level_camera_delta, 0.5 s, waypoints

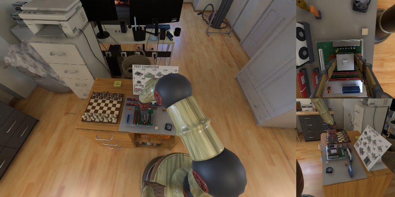R -23 900 409, 1 100 0, -6 0 -100, 63. Camera 964, 0 84 55, 100 0 0

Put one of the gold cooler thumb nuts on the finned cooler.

R500470503500498500501
